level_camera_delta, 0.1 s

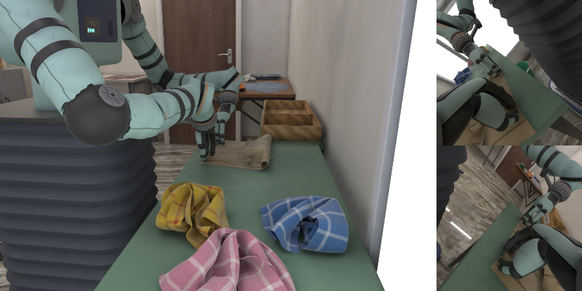R -36 285 836, 0 100 2, 24 -2 97, 18, tips 14 27 102, 18 55 104, 3 60 104. L 6 284 991, -1 100 -1, 19 1 98, 8, tips 14 -33 101, 18 -51 103, 4 -57 104. Base. Camera 297, 0 29 96, 100 1 0

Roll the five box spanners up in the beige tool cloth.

R500499502500500500484t501509498i500493499m500494500 L499500498500500500523t499516504i500490502m499495501 B500500500
